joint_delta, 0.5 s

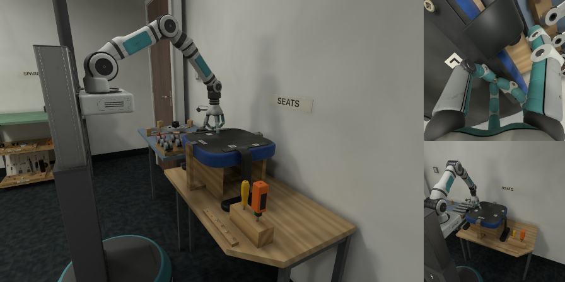R joints -8 53 87 -3 40 11, 652 74 263, 0 -4 -100, 100 0 0, 6, tips 0 -11 132, 89 -29 145, 7 9 132, -6 8 132, -98 -31 142. Torso joints 830. Base. Camera -3 -1123 608, 45 84 -30, 88 -47 1

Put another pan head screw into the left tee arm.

R499505499500496502494t500504497i500500500m497495496r502497497l498499498 B500500500
